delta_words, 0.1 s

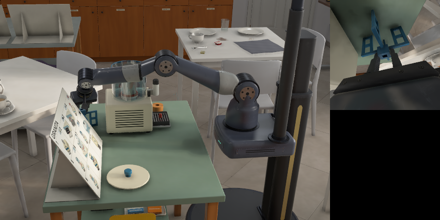R -371 853 1805, -22 87 45, -89 0 -45, 32. Base. Camera 951, 1 43 90, 100 -1 0

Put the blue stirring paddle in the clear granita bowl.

R right 0 tipaway 0 close 31 B500500500
